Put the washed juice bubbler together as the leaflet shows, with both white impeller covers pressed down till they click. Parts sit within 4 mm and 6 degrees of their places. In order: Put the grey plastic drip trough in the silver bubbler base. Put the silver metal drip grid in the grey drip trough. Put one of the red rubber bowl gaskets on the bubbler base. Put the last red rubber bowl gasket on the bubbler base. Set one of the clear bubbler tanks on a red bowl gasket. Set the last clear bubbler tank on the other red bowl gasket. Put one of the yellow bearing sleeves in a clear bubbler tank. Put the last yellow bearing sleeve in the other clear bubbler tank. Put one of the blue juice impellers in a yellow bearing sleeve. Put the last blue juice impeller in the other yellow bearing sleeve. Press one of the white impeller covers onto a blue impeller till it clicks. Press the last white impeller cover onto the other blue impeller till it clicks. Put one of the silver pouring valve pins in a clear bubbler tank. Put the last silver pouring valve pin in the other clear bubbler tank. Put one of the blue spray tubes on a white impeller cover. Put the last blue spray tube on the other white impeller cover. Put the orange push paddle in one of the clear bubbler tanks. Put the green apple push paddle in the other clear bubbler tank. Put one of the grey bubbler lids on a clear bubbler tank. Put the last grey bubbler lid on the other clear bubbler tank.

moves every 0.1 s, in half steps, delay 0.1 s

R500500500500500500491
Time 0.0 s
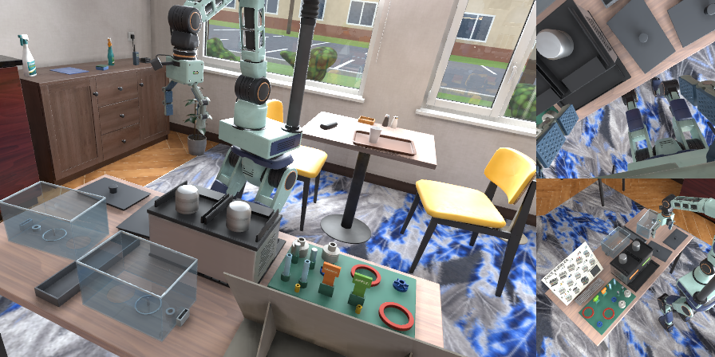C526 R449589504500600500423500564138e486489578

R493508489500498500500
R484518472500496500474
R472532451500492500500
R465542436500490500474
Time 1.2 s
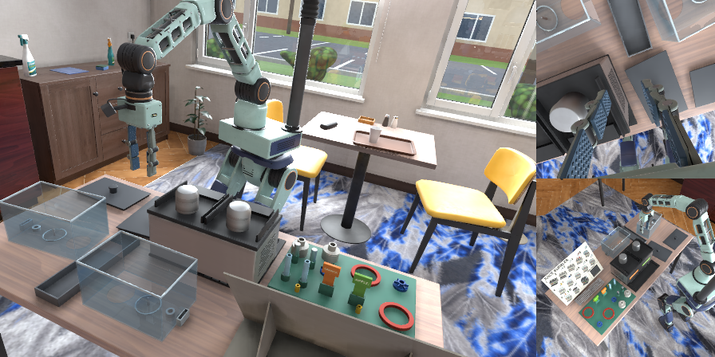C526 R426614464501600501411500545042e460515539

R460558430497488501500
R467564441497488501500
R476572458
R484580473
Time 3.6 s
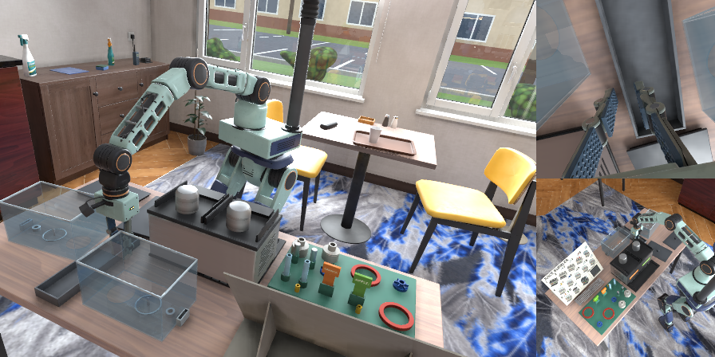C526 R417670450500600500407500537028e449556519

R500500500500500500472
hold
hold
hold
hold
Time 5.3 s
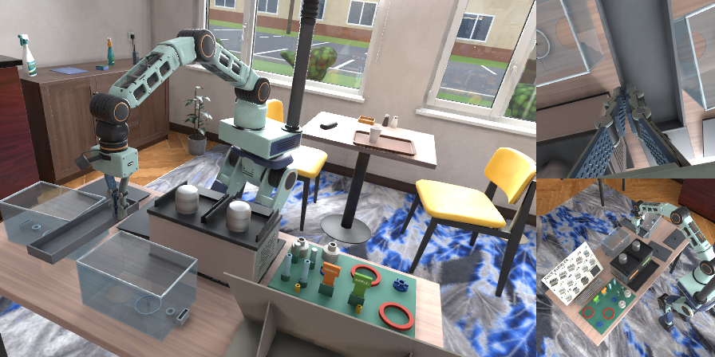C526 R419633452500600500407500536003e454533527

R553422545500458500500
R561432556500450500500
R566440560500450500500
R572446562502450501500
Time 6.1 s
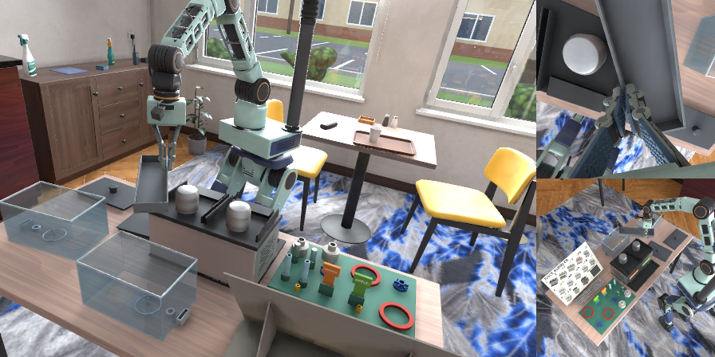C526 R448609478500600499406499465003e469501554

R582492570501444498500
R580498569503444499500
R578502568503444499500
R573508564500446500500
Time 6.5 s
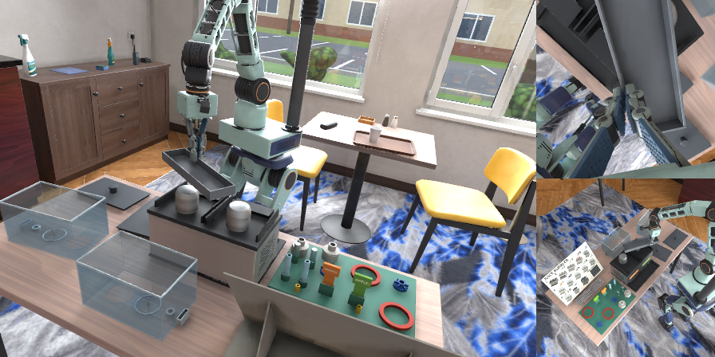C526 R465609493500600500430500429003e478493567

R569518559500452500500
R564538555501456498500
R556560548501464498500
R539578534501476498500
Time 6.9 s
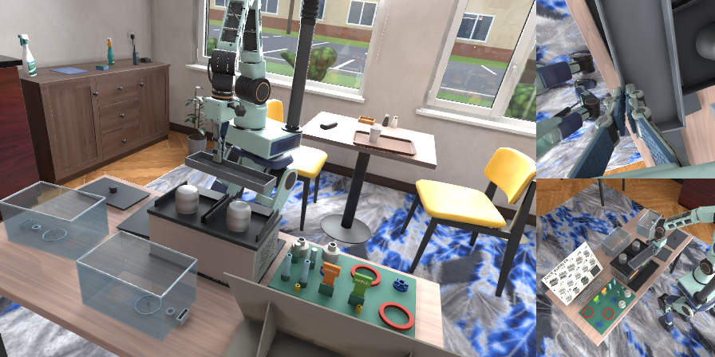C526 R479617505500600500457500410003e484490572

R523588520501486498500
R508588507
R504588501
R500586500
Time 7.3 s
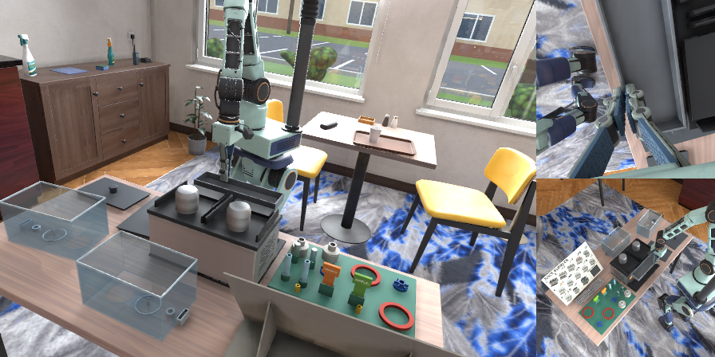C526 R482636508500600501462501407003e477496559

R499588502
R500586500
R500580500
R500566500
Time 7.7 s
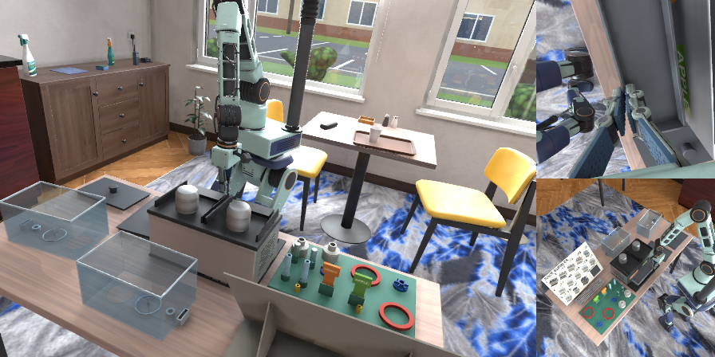C526 R482656508501600501462501407003e474506543

R498546499
R500522500
hold
R500498500
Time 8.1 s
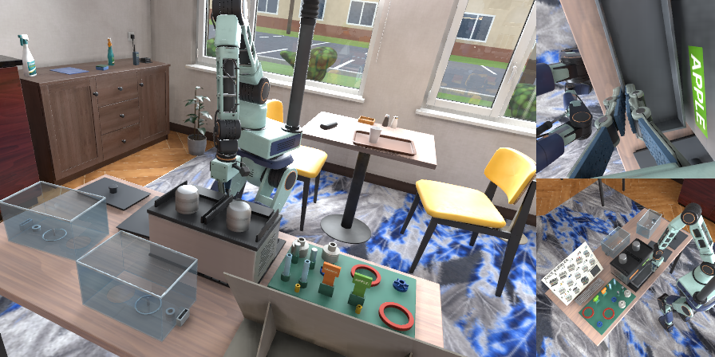C526 R482662508500600500462500407003e475510537

hold
hold
R501508498
R501518498497500501500
R501520498
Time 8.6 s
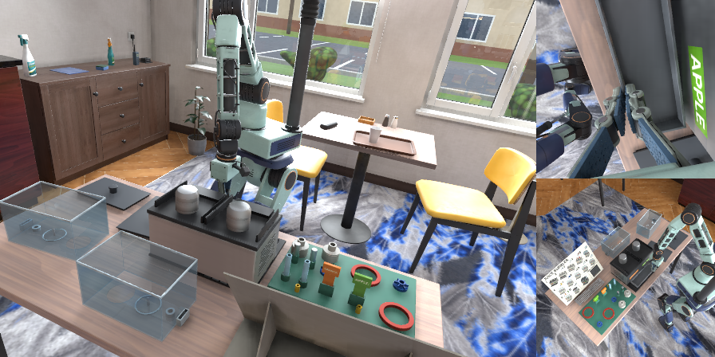C526 R482663507500600500462500407003e476511535

R502518501
R501514498
R500514500
hold
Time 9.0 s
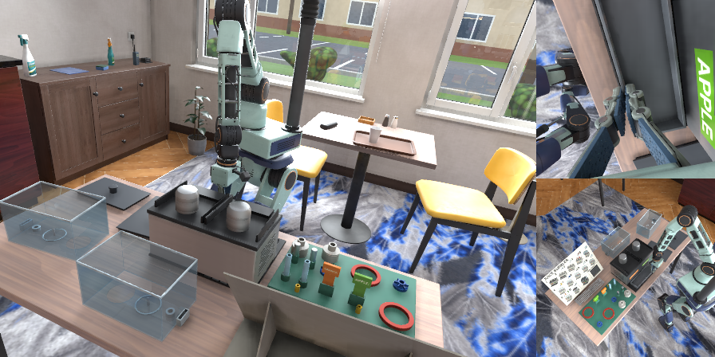C526 R482667507500600499462499407003e477514532

R500502500
hold
hold
R500500500500500500512
hold
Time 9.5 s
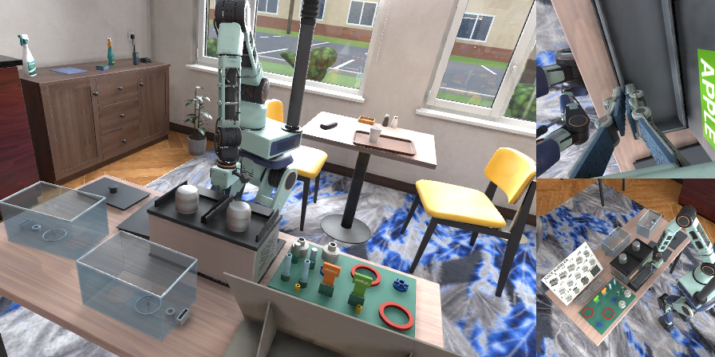C526 R482668507500600499462499407003e478514532

hold
hold
R500496500
R500480500
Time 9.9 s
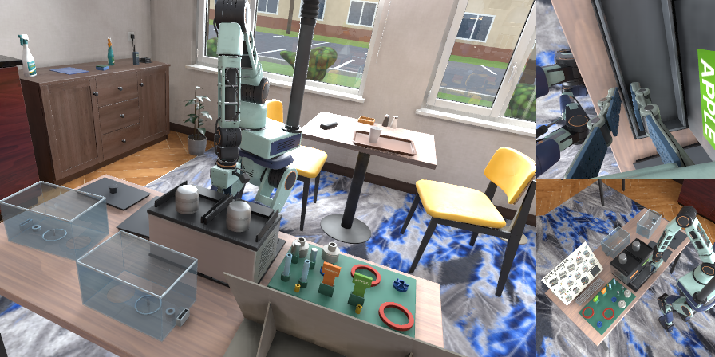C526 R482668507500600499462499407018e478514532

R500458500
R500440500
R500432500
R500442500
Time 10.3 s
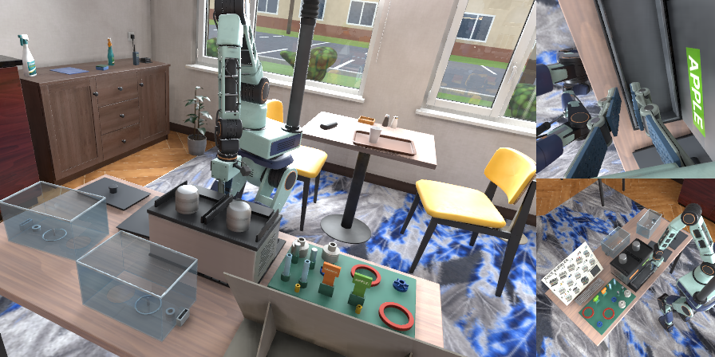C526 R482658507499600499462499407018e475506542

R500458500
R500478500
hold
hold
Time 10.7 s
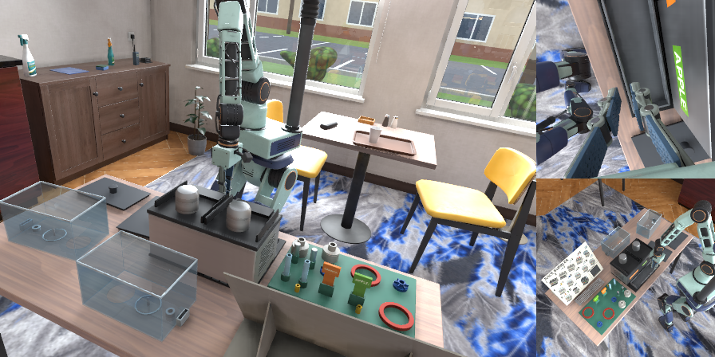C526 R482650507499600499462499407018e475502548

hold
hold
B500503502
B499507506
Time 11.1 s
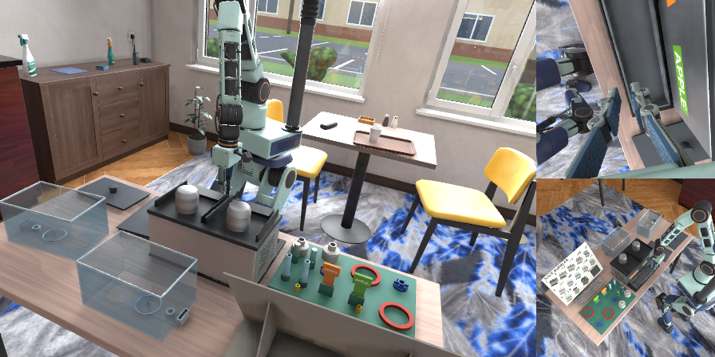C526 R483650507500600499462499407018e475502547

B498513511
R502500501 B497518515
B497523518
B496526521
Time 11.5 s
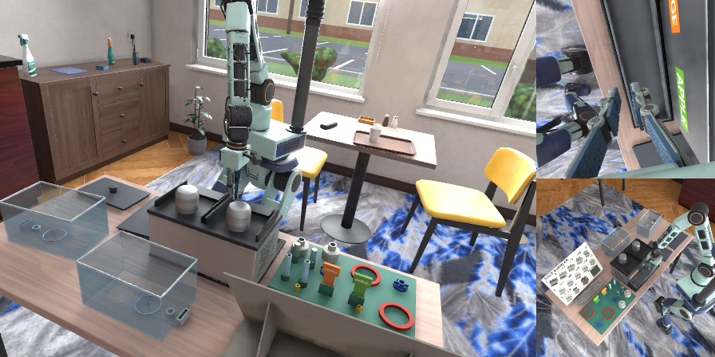C526 R493650503500600499466499406018e484502542

B496529524
B495533527
B495535529
B494535530
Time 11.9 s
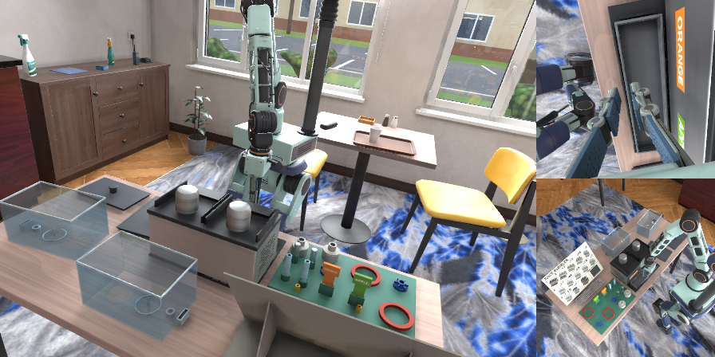C526 R513650495500600499474499403018e501502534

B494535529
B494536529
B495536529
B495533528
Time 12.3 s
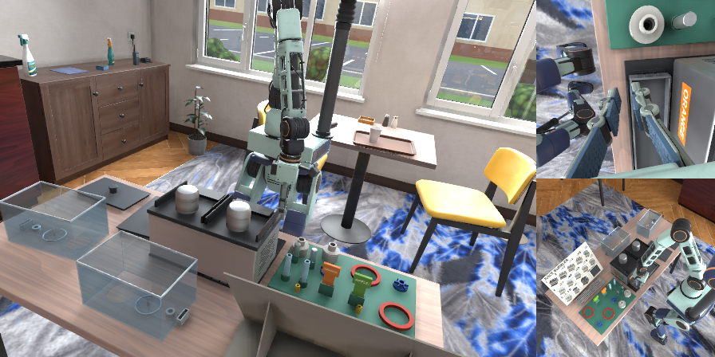C526 R536650489500600499483499401018e520502526

B495530526
B496527522
B497523519
B497519516
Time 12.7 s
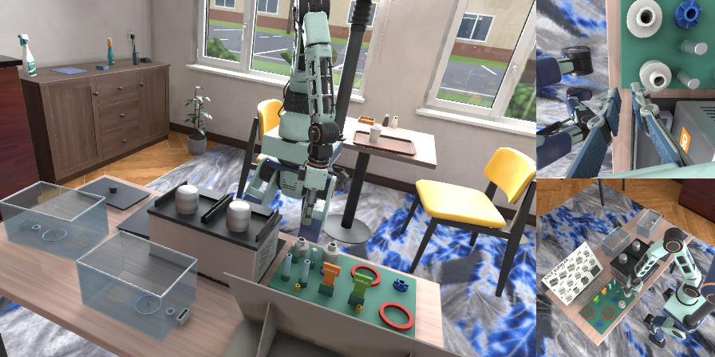C526 R554650485500600499490499401018e536502522

B498514512
B499509507
hold
hold
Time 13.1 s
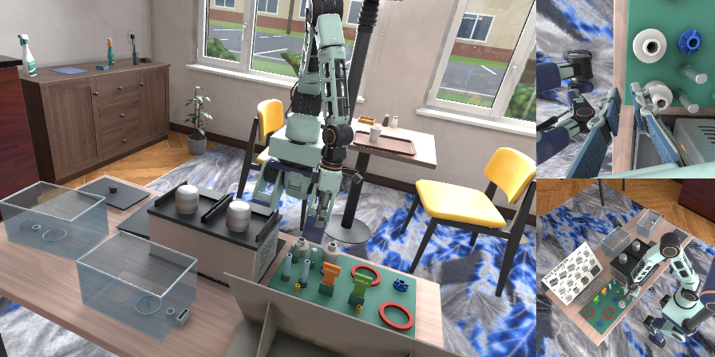C526 R561650484500600499492499400018e541502520

hold
hold
hold
R501494479500514500500
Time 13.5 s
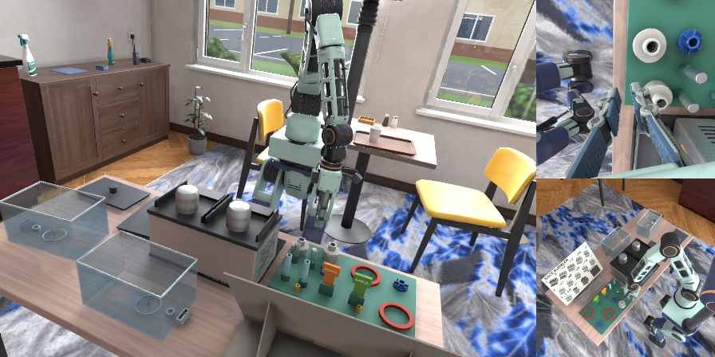C526 R560650484500600499492499400018e541502520

R503488454498528499500
R506484432499542497500
R505480422499552497503
R506478413499558497500
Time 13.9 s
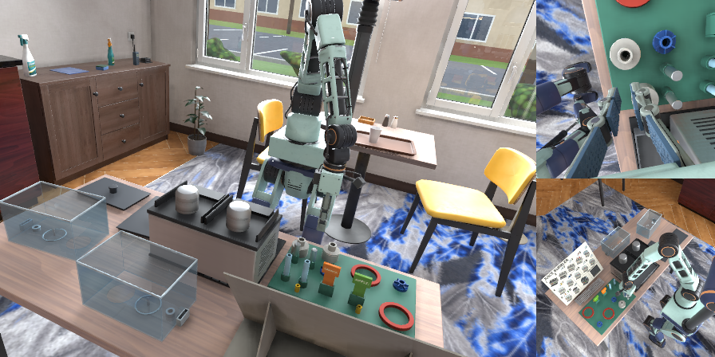C526 R561647471501600499463499407019e541504518

R507476410499558497500
R505478409497558497500
R506480413497558497500
R505482415496558499500
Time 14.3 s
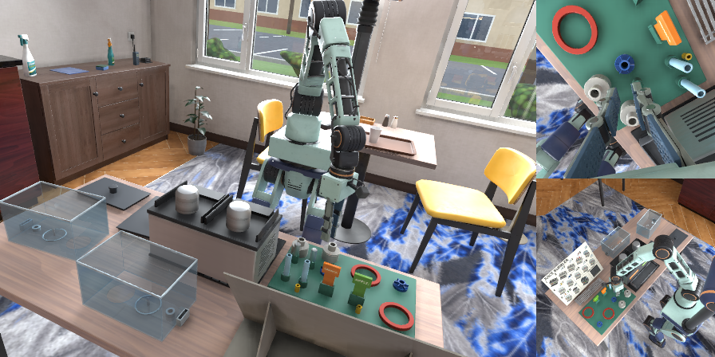C526 R563642452502600497427500432021e544508512

R505484415496558499500
R506490411496558499503
R504494404496558499500
R507502403496558499500
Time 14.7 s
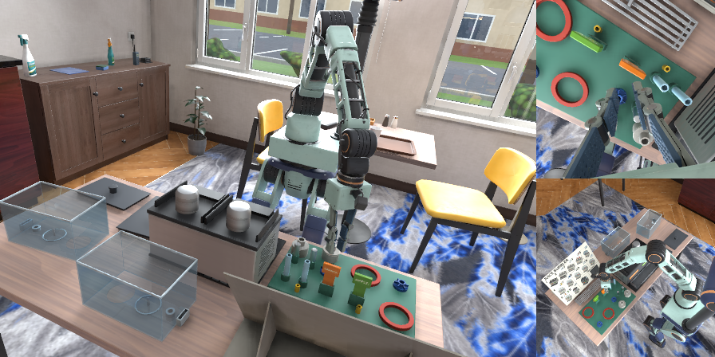C526 R564639432501600495404500470024e549516504

R506512407496558501500
R506528411496558501500
R506544411494556500500
R503556415494552500503
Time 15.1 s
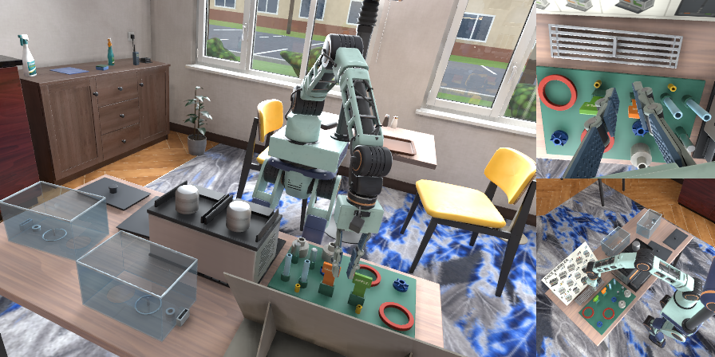C526 R565645412498600493401499514024e556532493

R504558425496546501503
R503552453496530501500
R501540477496514501500
R499520491
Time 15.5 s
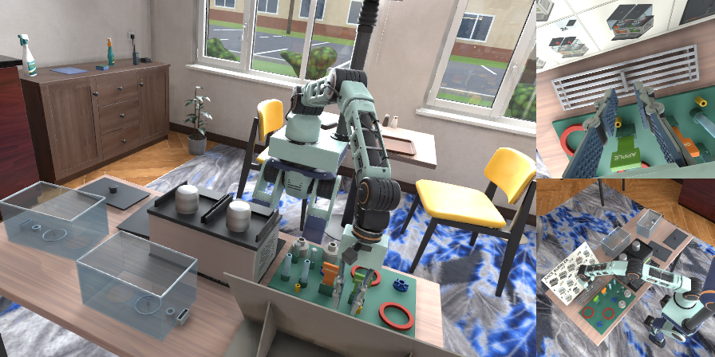C526 R566656401496600492407499538027e559548485

R499506497498500499500
hold
hold
R500518500
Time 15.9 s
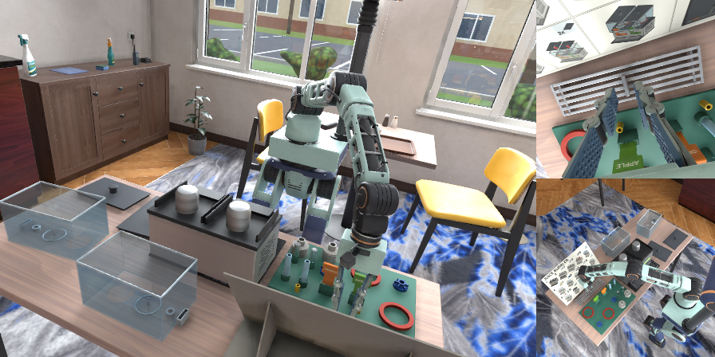C526 R566657401496600492407500538027e559549485

R501534498
R499542497
R499538497
R500534500
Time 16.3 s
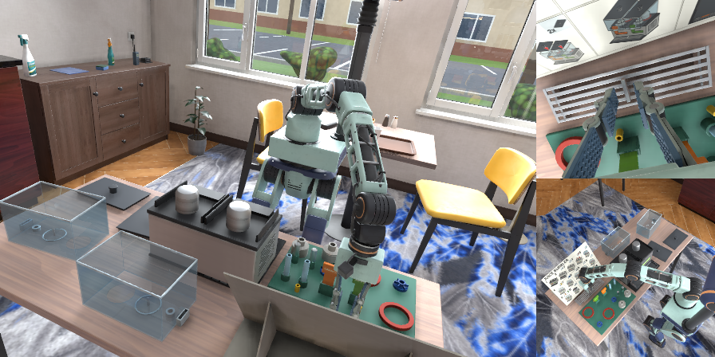C526 R565665400496600492407500538027e559554484

R500524500
R500510500
hold
hold
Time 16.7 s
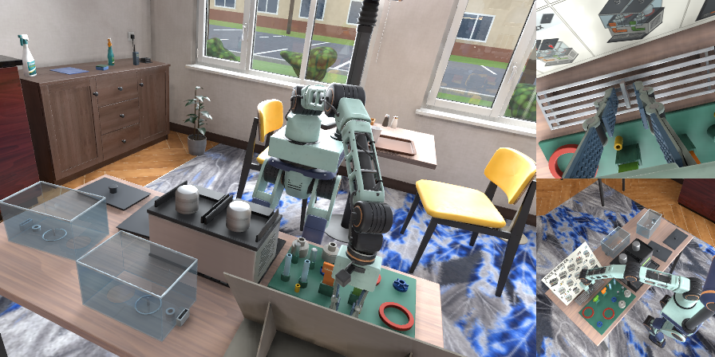C526 R565668400496600492407500538027e559556483

R500500500500500500473
hold
hold
hold
hold
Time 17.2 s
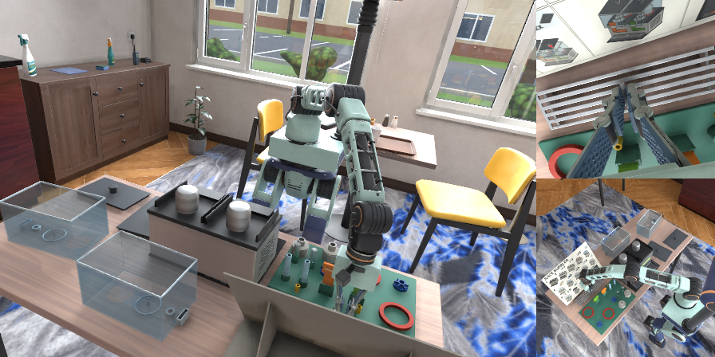C526 R565668400496600492407500538006e559556483

hold
hold
hold
R500478500
R499454502
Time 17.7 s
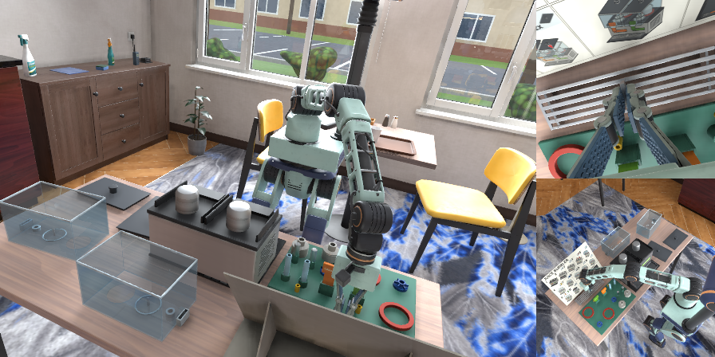C526 R565668401496600492407500538005e559555483

R492434510
R485424520
R478414528
R473408537
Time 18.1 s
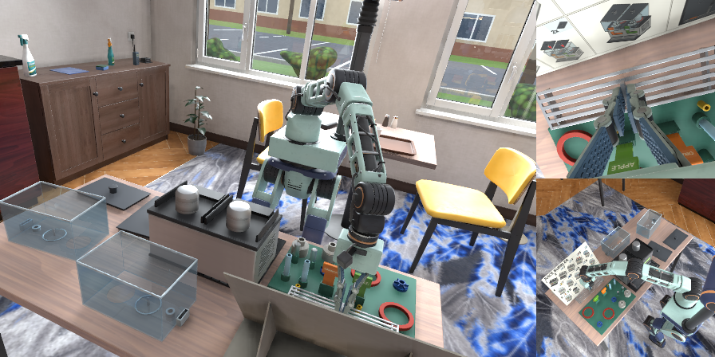C526 R563653403497600491407500538005e558540488

R469408542
R467408542
R469408542
R470408540
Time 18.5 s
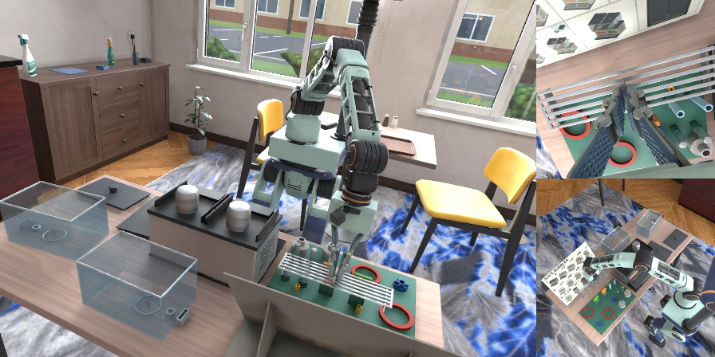C526 R557633412497600491407500537005e554522499

R469410542
R466412544
R460420552
R453434560
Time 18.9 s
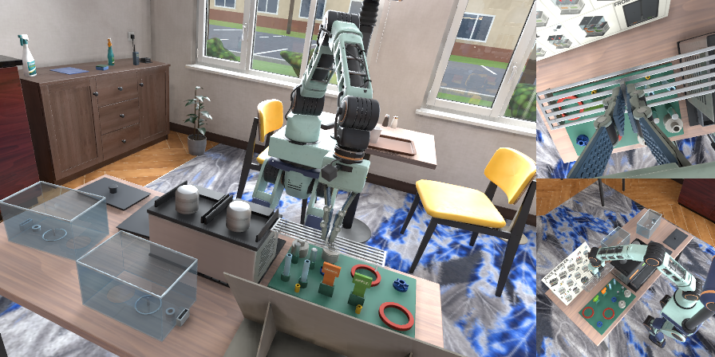C526 R550614422496600491407500537005e550509511

R447454571
R442472580
R439488581
R437496582
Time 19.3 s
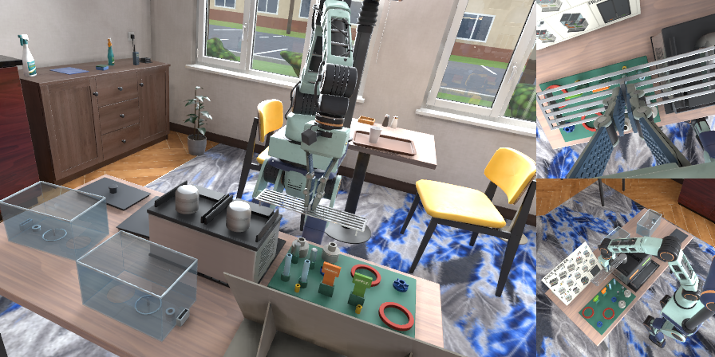C526 R537605438496600491407500537005e545499526

R437500580
R436502584
R439504583
R437508582
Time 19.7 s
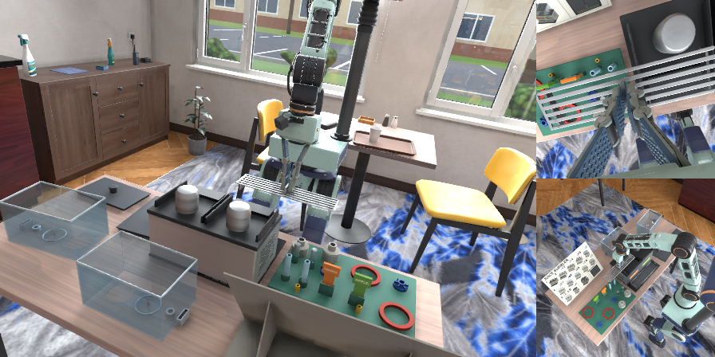C526 R524605456496600491407500537005e542493539

R437514582
R437518582
R440520579
R439524581
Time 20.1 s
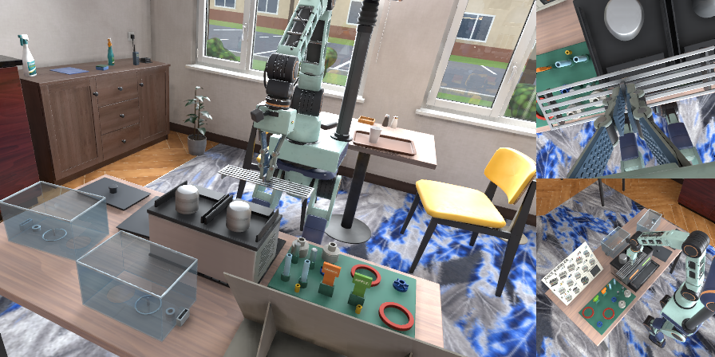C526 R510609474496600491407500537005e540490549

R443530576
R447540571
R459558554
R474572534
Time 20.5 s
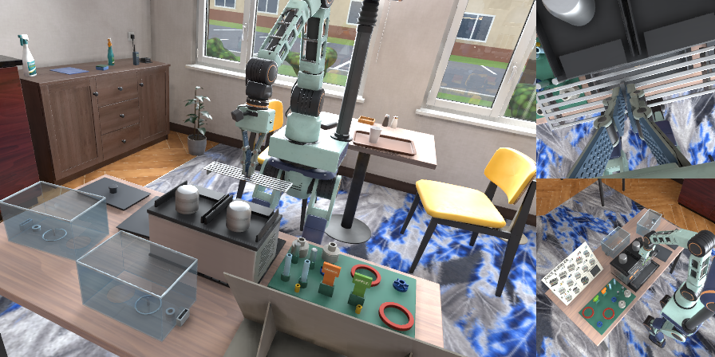C526 R498617490497600491407500537005e537490550

R485580518
R494576506
R499562502
R502546501
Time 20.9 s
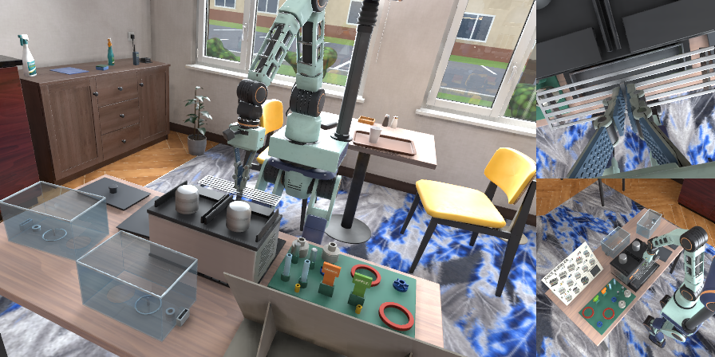C526 R495634493496600492407500537005e530494539

R500522500
R500504500
R500498500
hold
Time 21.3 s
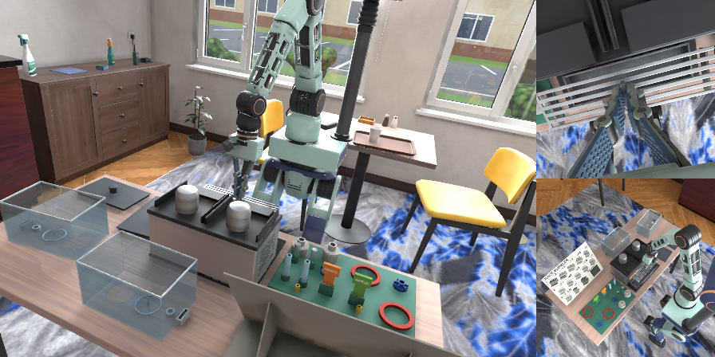C526 R495638493496600492407500537005e529496537

hold
hold
R500520500
R499542497
R497554497
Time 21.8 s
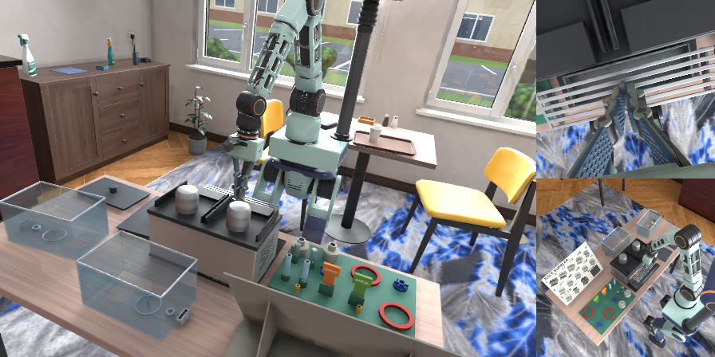C526 R495642493496600492407500537005e526498533

R499556497497500501500
R500558500
R500556500
R500542500
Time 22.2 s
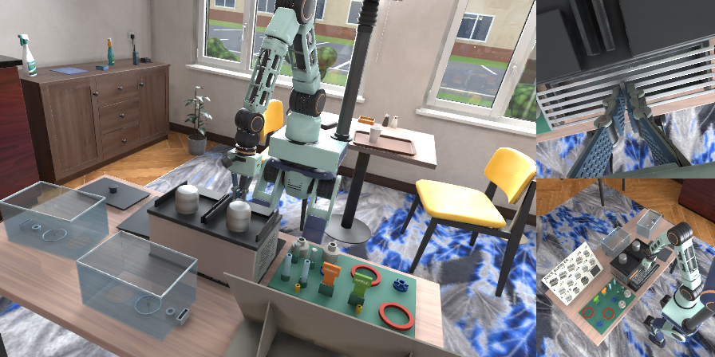C526 R495654493496600491407500537005e518505525

R500528500
R502522501
R500522500
R499522502
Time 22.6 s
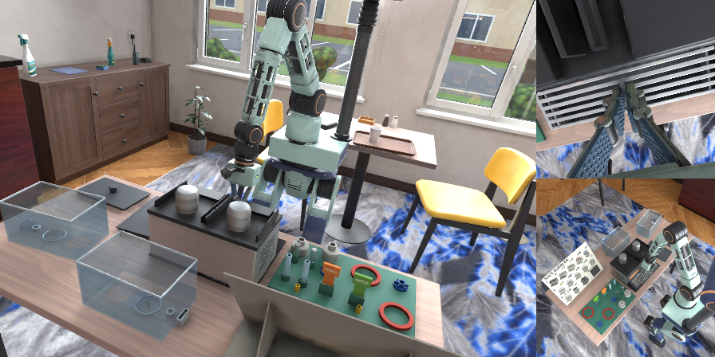C526 R495661493496599491407500537005e514509521

R499522502
R500512500
hold
hold
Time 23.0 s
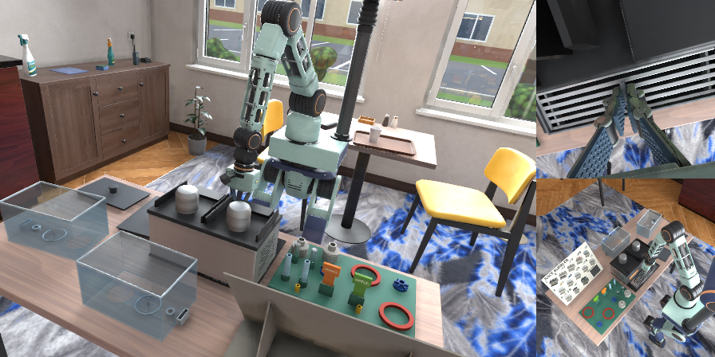C526 R495665493496599491407500537005e512511520

R500502500500500500514
hold
hold
hold
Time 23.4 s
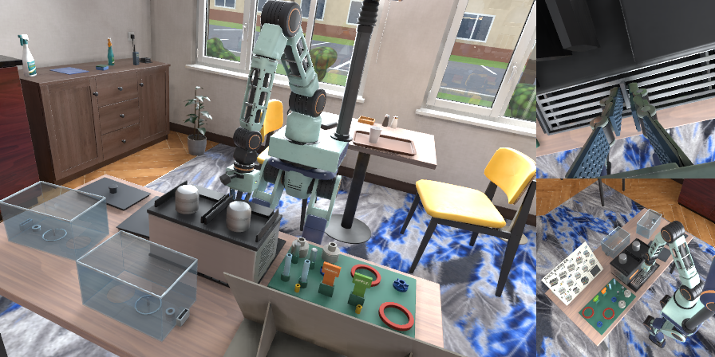C526 R495665493496600491407500537020e512511520

hold
hold
R500486500
R502462501
R508438496500500500503
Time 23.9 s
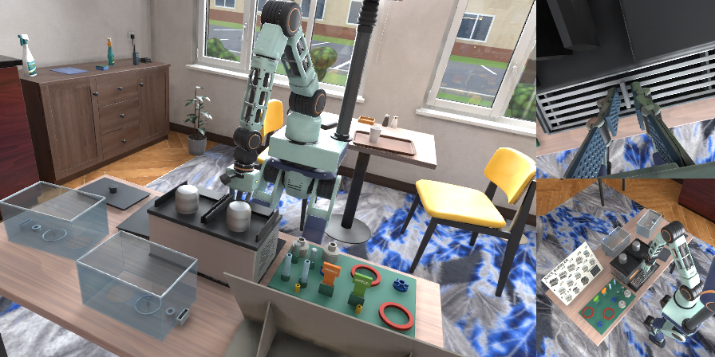C526 R495663493496599491407500538020e515508522

R519420487
R528408478502500501506
R539406473
R544410468503500499510
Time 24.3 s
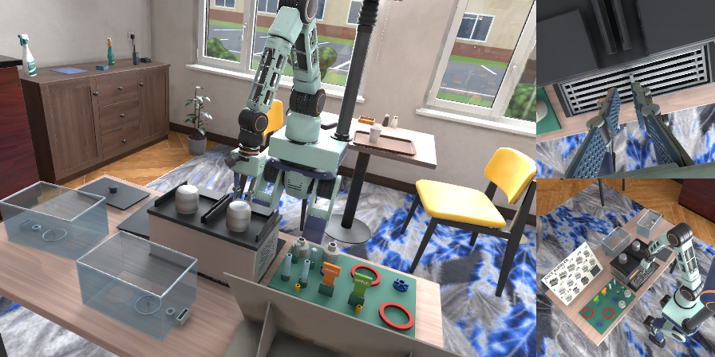C526 R499645489496599491407499537020e530498532

R547410467
R554418463503500499512
R564430454
R575450447503500499508
